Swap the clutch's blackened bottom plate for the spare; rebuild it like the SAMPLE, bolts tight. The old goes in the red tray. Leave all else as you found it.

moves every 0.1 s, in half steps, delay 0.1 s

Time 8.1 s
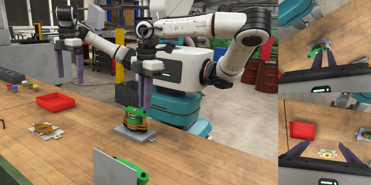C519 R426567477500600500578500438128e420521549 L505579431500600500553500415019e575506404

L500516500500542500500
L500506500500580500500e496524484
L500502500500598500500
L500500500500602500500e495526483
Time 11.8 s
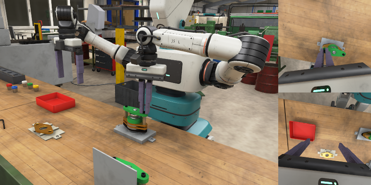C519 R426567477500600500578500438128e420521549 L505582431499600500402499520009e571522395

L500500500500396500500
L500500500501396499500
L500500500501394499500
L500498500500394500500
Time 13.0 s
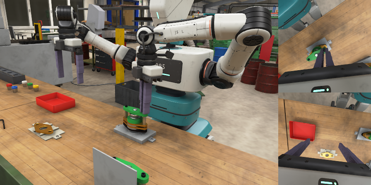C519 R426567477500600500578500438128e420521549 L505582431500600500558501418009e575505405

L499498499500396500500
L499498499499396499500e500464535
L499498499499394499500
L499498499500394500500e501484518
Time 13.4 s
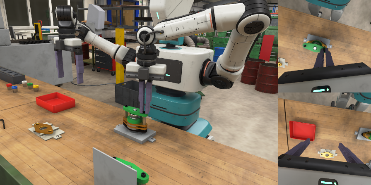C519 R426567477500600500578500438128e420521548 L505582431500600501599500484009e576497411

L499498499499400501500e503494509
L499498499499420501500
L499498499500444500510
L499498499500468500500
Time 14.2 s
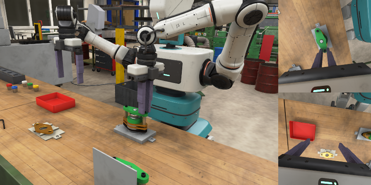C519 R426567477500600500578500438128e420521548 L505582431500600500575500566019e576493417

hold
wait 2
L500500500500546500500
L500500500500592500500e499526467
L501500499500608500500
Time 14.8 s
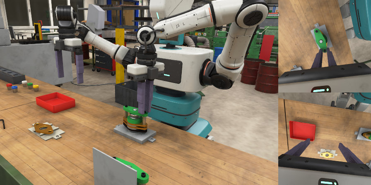C519 R426567477500600500578500438128e420521548 L505582431499600500583500555019e576495415

L500500500500610500500
L500500500500610500500e495534469
L500500500500608500500
L500500500500608500500
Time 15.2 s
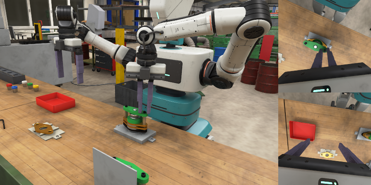C519 R426567477500600500578500438128e420521549 L505582431500600501597501476019e576502407

L500502500500610500500e492530477
L500502500500610500500
L501500501499610501500
L500500500499610501500e493528481
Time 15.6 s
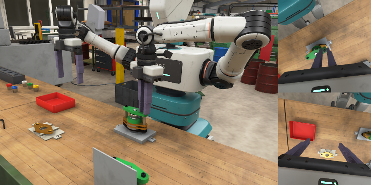C519 R426567477500600500578500438128e420521549 L505582431500600501549501413019e574509402

L500500500499610499500
L500500500499608499500
L500500500500608500500e492528486
L500500500500610500500
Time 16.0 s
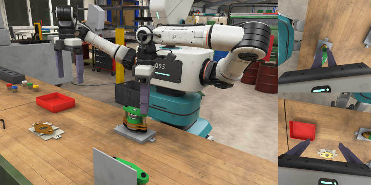C519 R426567477500600500578500438128e420520549 L505582431500600500469500405019e572516397

L500500500500610500500e492526488
L500500500500610500500
L500500500500610500500e493526490
L500500500500610500500
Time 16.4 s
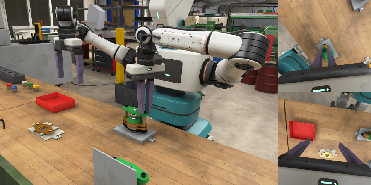C519 R426567477500600500578500438128e420520549 L505582431500600500409500459019e571522395

L500500500500610500500e492524491
L500502500500608500500
L500502500499608501500
L500500500500610500500e492524494
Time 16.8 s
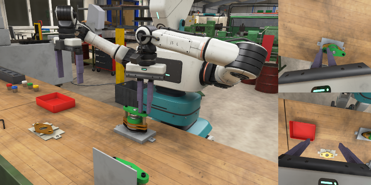C519 R426566477500600500578500438128e420520549 L505582431500600500408500539019e569528393

L500500500500606500500
L500500500500584500500
L500500500500558500481e500500500
L500500500500532500500
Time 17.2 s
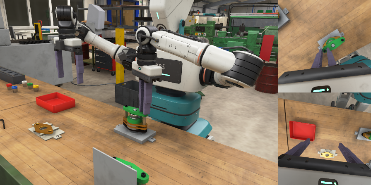C519 R426567477500600500578500438128e420521549 L505582431500600500459500591019e567533392

L500500500500514500500
L500500500500506500500
hold
hold
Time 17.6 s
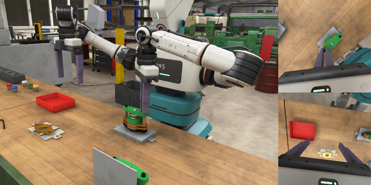C519 R426567477500600500578500438128e420521549 L505582431500600500474500597009e567532392

hold
hold
L500500500500454500500e506486503
L500500500500408500500
L500500500500392500500e511474506
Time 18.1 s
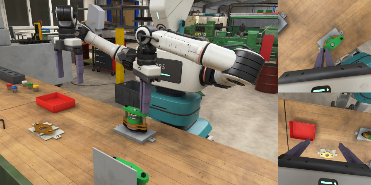C519 R426567477500600500578500438128e420521548 L505582431500600500452500588009e567531392

L500500500500392500500
L500500500500390500500e511472509
L500500500500390500500
L500500500500392500500
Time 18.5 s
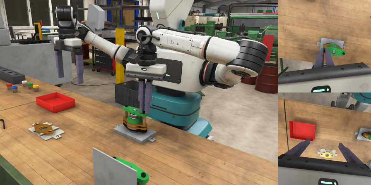C519 R426567477500600500578500438128e420521548 L505582431500600500403500525009e570525394

L500500500500392500500e510472510
L500500500500390500500
L500500500500390500500e510470513
L500500500500392500500
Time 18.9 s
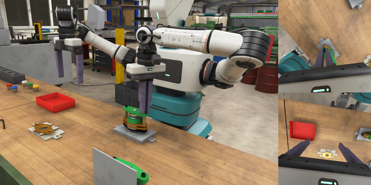C519 R426567477500600500578500438128e420521548 L505582431500600500416500446009e572520396

L500500500500392500500e507470516
L500500500500390500500
L500500500500390500500e507468519
L500500500500392500500
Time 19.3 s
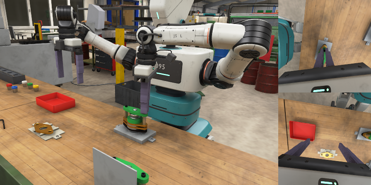C519 R426567477500600500578500438128e420521548 L505582431500600500483500402009e573513399

L499500499500392500500e507468521
L499500499501390499500
L499500499500390500500e505468526
L499500499500390500500
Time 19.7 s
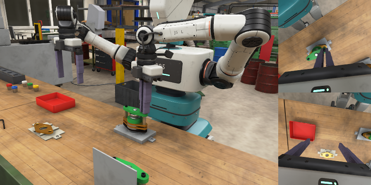C519 R426567477500600500578500438128e420521549 L505582431500600501560500420009e575507403

L499500499500392500500e506464530
L499500499500392500500
L500500500497390500500
L499500499499390499500
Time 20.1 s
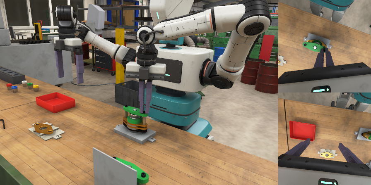C519 R426566477500600500578500438128e420520548 L505582431500600501599500490009e576499409

L499500499500392500500e502480523
L499500499500392500500
L500500500499396501500
L500500500499416501500
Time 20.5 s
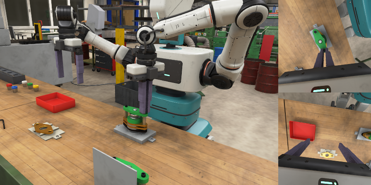C519 R426567477500600500578500438128e420521548 L505582431500600501575499566009e576494415

L500500500500442500510
L500500500500468500500
L500500500500486500500
L500500500500494500500
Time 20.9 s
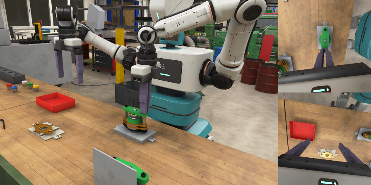C519 R426567477500600500578500438128e420521548 L505582431500600500546500589018e576491420

hold
hold
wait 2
L500500500500546500500e499510487
L500500500500592500500
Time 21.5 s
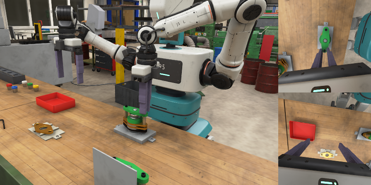C519 R426567477500600500578500438128e420521548 L505582431500600500544500590019e576490420

L499500499500608500500
L499500499500608500500e498532460
L500500500500606500500
L501500501500608500500
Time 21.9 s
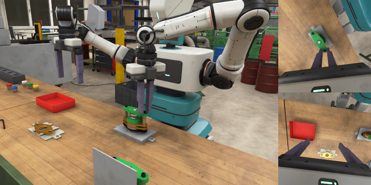C519 R426566477500600500578500438128e420521549 L505582431500600500593500536019e576497412

L500500500500608500500e497532470
L500500500500608500500
L500500500500608500500
L500502500500608500500e495530477
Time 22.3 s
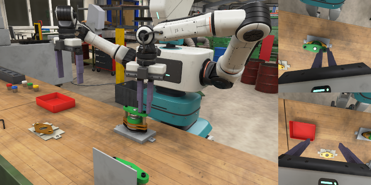C519 R426567477500600500578500438128e420521549 L505582431500600500590500457019e575504405

L500500500500608500500
L500500500500608500500
L499500499500606500500e493528481
L500500500500608500500
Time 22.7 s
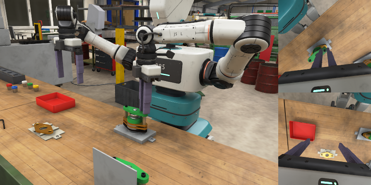C519 R426567477500600500578500438128e420521549 L505582431500600500531501405019e574512400

L501500501499608501500
L500502500499608501500e493526487
L500502500500608500500
L500500500500608500500
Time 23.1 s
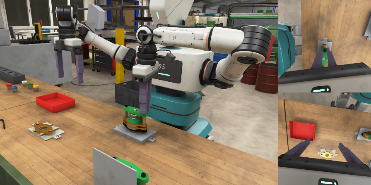C519 R426567477500600500578500438128e420521549 L505582431499600500452500412019e572518397

L500500500500608500500e490524490
L500500500500608500500
L500500500500608500500
L500500500499608501500e490526493
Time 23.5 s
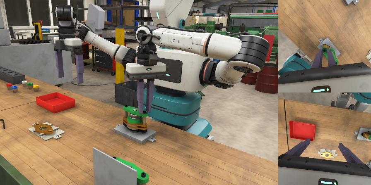C519 R426566477500600500578500438128e420520549 L505582431500600501403500475019e570524394

L500500500499608501500
L500500500500608500500e490520496
L500500500500608500500
L500500500500604500500
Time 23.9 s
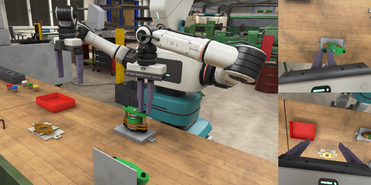C519 R426567477500600500578500438128e420521549 L505582431500600500415500553019e568529392

L500500500500582500500e496508498
L500500500500556500481e506486503
L500500500500532500500
L500500500500516500500
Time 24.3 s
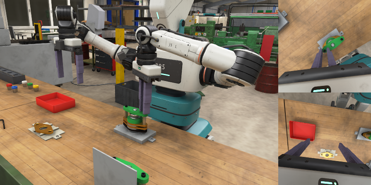C519 R426567477500600500578500438128e420521549 L505582431500600500462500592019e567531392

hold
hold
hold
hold
L500502500500454500500e507484504
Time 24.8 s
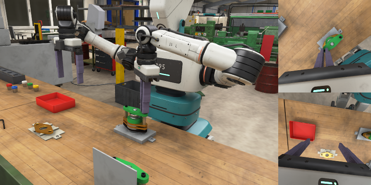C519 R426567477500600500578500438128e420521549 L505582431500600500468500595008e567531392

L500502500500410500500
L500502500500392500500
L500502500500390500500e510474507
L500502500500390500500
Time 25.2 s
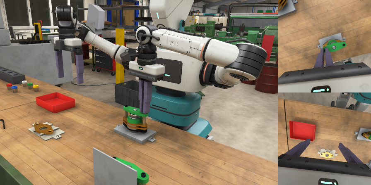C519 R426567477500600500578500438128e420521548 L505582431500600500424500565008e569527393

L500502500500392500500e510470510
L500502500500392500500
L500502500500390500500e507472513
L500502500500390500500
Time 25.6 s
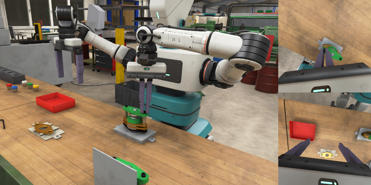C519 R426566477500600500578500438128e420520549 L505582431499600500401499489008e571521395

L500502500501392499500e507470516
L500502500501392499500
L500502500500390500500
L500502500500390500500e507470519
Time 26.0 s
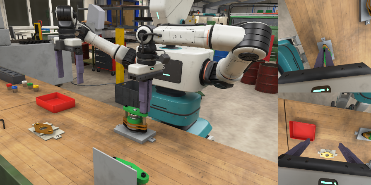C519 R426567477500600500578500438128e420521549 L505582431500600500440500420008e573515398

L499502499500392500500
L499502499500392500500e505466523
L499502499500390500500
L499502499500390500500e504468527
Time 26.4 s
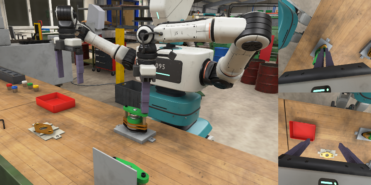C519 R426566477500600500578500438128e420520549 L505582431499600500518500402008e575508402

L499502499500390500500
L499502499500392500500e503466530
L499502499500392500500
L499502499500390500500e500464535
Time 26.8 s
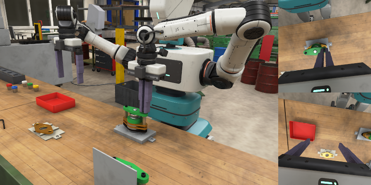C519 R426566477500600500578500438128e420521548 L505582431500600500584500447008e576501408

L499502499500390500500e501474527
L499502499500392500500e500488514
L499502499500392500500e498496507
L500502500500390500500
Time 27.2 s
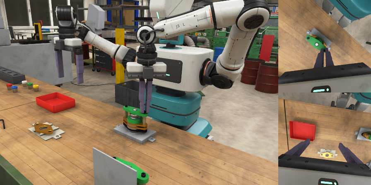C519 R426567477500600500578500438128e420520549 L505582431500600500597500526008e576495414

L500502500500394500500
L500502500500418500500
L500502500500444500511
L500502500500468500500
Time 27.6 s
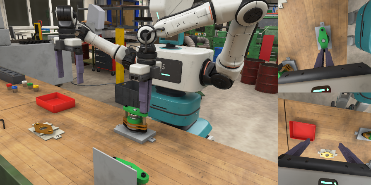C519 R426567477500600500578500438128e420521548 L505582431500600500554500584008e576492418

L500502500500484500500
hold
hold
hold
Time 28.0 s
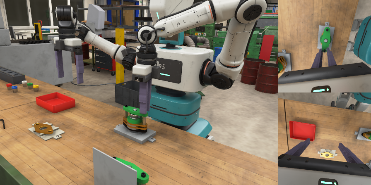C519 R426567477500600500578500438128e420521548 L505582431499600500539500592019e576490420

hold
hold
L500500500500546500500e499510487
L500500500500592500500
L499500499500608500500
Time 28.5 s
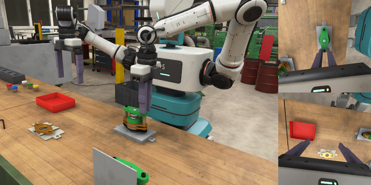C519 R426567477500600500578500438128e420521548 L505582432500600500560500580019e576491419

L499500499500608500500e498534460
L500500500500608500500
L500500500500610500500e497532467
L500500500500610500500
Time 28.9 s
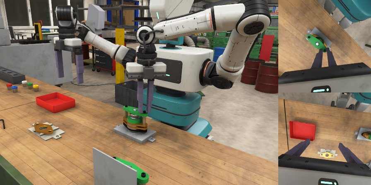C519 R426567477500600500578500438128e420521549 L505582431500600500599500511019e576499410

L500500500500608500500
L500500500500608500500e495532474
L500500500500610500500
L500500500499610501500e495528480
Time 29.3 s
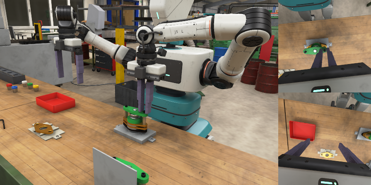C519 R426567477500600500578500438128e420521549 L505582431500600501576501435019e575506404

L500502500500608500500
L500500500500608500500
L500500500500610500500e493528484
L500500500500610500500
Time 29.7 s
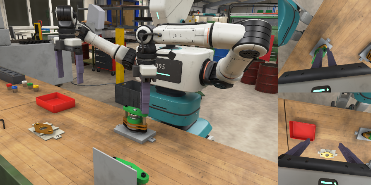C519 R426567477500600500578500438128e420521549 L505582431500600501504501400019e573514399

L500500500499608501500
L500502500499608501500e492526488
L500502500500610500500
L500500500499610499500
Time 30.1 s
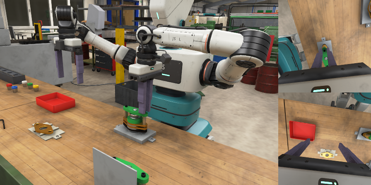C519 R426567477500600500578500438128e420521549 L505582431499600500429500429019e572520396

L501500499500608500500e492522491
L501500501500608500500
L500500500499610501500
L500502500500610500500e490524493
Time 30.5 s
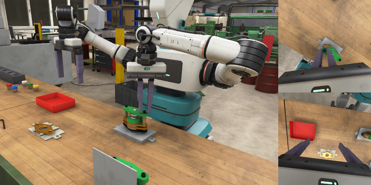C519 R426566477500600500578500438128e420521548 L505582431500600500400500504019e570525394

L500500500500610500500
L500500500500610500500
L500500500500604500500e492518497
L500500500500582500500e501496501
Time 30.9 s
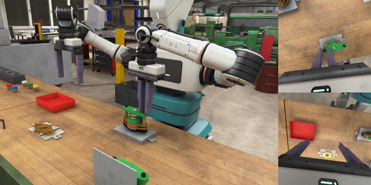C519 R426567477500600500578500438128e420520549 L505582431500600500435500576019e567531392

L500500500500556500481e506488503
L500500500500532500500
L500500500500516500500
hold
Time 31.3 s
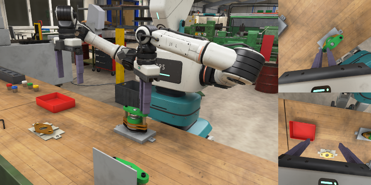C519 R426567477500600500578500438128e420521548 L505582431500600500467500594011e568530392

hold
hold
L500500500500500500500
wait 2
L500500500500454500500
L500500500500408500500e510478504
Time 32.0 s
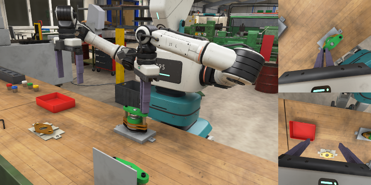C519 R426567477500600500578500438128e420521548 L505582431500600500469500595009e567531392

L500500500500392500500
L500500500500392500500e511472509
L500500500500392500500
L500500500500392500500
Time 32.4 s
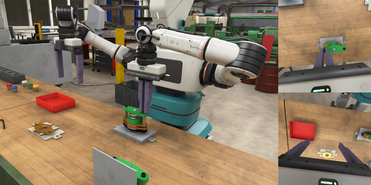C519 R426567477500600500578500438128e420521548 L505582431500600500413500549009e569526394

L500500500500390500500e510470510
L500500500500390500500
L500500500500390500500
L500500500500392500500e507470516
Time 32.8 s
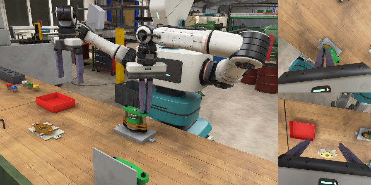C519 R426566477500600500578500438128e420520549 L505582431500600500405500469009e572520396

L500500500500392500500
L500500500500390500500e507468519
L500500500501390499500
L499500499500392500500e505470520
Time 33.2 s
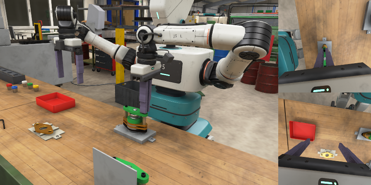C519 R426567477500600500578500438128e420521549 L505582431500600500458500409009e574513399

L499500499500392500500
L499500499500390500500e506466524
L499500499500390500500
L499500499500390500500
